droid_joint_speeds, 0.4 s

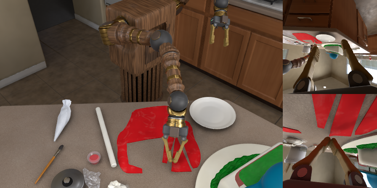R joints 107 -7 -53 59 42 -33 28, 668 -494 42, 38 -50 -78, 84 53 7, 0. L joints 159 40 29 128 -49 -15 17, 441 118 178, 45 -58 -68, 58 77 -27, 64. Torso joints 363. Camera 1001 -973 845, -54 53 -65, 71 71 -1

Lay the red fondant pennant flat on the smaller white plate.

[-0.03, 0.01, 0.01, -0.06, -0.02, 0.00, -0.04, 0.74, 0.00, 0.00, 0.00, 0.00, 0.00, 0.00, 0.00, 0.36, 0.000]
